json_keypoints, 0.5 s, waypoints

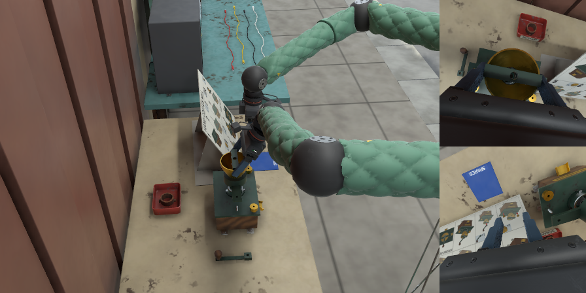R 779 -372 220, 5 6 -100, -2 100 6, 38. L 822 -173 242, 53 7 -85, 13 -99 0, 94. Camera 748 927 1220, 8 -77 -64, -100 -9 -3
{"right": {"points": [772.4, -378.7, 339.2, 778.9, -400.6, 217.9, 778.1, -342.5, 221.3]}, "left": {"points": [758.4, -181.5, 344.0, 829.3, -229.5, 242.4, 814.6, -116.7, 242.6]}}

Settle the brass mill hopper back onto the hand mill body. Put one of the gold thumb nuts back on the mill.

{"right": {"points": [778.7, -382.1, 337.4, 790.3, -408.8, 217.4, 766.4, -355.7, 217.4]}, "left": {"points": [758.2, -180.6, 328.0, 828.3, -223.5, 226.3, 814.3, -120.7, 226.3]}}
